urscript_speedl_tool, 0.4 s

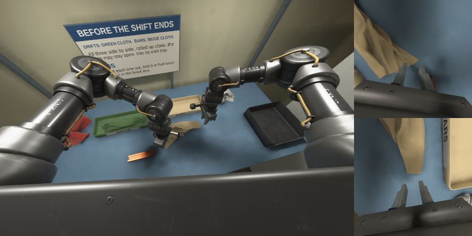R 162 597 368, 0 100 0, -24 0 97, 30. L -67 617 234, 0 100 0, -36 0 -93, 31. Base. Head -3 57. Camera 669, 0 84 54, 100 0 0

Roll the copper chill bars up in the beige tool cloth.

speedl(in_tool([0.000, 0.000, 0.000, 0.00, 0.00, 0.00]), a=5) # right
rq_move(185) # right
speedl(in_tool([0.005, -0.010, 0.045, -0.04, -0.01, -0.23]), a=5) # left
rq_move(183) # left
set_base([0.000, 0.000, 0.000])
set_head([0.00, 0.00])
